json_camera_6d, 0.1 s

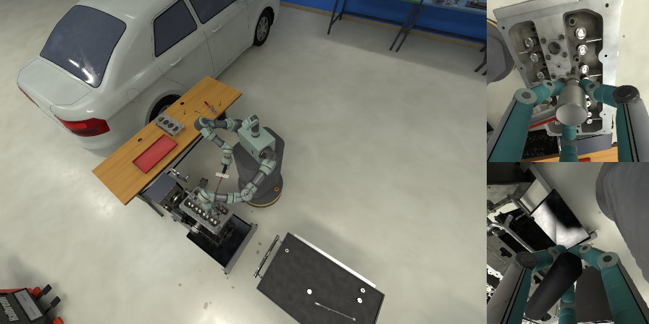R -146 44 1786, -10 59 80, 97 25 -6, 5, tips 0 -11 147, 9 5 146, -9 5 146. L -253 353 1541, 1 56 83, -26 80 -54, 15, tips 0 24 145, 11 -4 146, -9 -3 145. Base. Camera 2515, -9 -49 -87
{"right": {"position": [-0.146, 0.044, 1.786], "rotation": [0.238, -0.771, 0.591, 0.967, 0.248, -0.065], "gripper": 0.005, "thumb": [0.000, -0.011, 0.147], "index": [0.009, 0.005, 0.146], "middle": [-0.009, 0.005, 0.146]}, "left": {"position": [-0.253, 0.353, 1.541], "rotation": [0.966, 0.210, -0.148, -0.257, 0.805, -0.535], "gripper": 0.015, "thumb": [0.000, 0.024, 0.145], "index": [0.011, -0.004, 0.146], "middle": [-0.009, -0.003, 0.145]}, "base": [0.000, 0.000, 0.000]}

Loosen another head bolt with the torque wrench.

{"right": {"position": [-0.142, 0.036, 1.785], "rotation": [0.239, -0.764, 0.599, 0.966, 0.252, -0.064], "gripper": 0.003, "thumb": [0.000, -0.009, 0.146], "index": [0.008, 0.005, 0.146], "middle": [-0.009, 0.003, 0.145]}, "left": {"position": [-0.249, 0.344, 1.538], "rotation": [0.966, 0.213, -0.148, -0.260, 0.800, -0.541], "gripper": 0.027, "thumb": [-0.001, -0.011, 0.124], "index": [-0.015, 0.017, 0.121], "middle": [0.021, 0.022, 0.112]}, "base": [-0.035, -0.013, 0.004]}
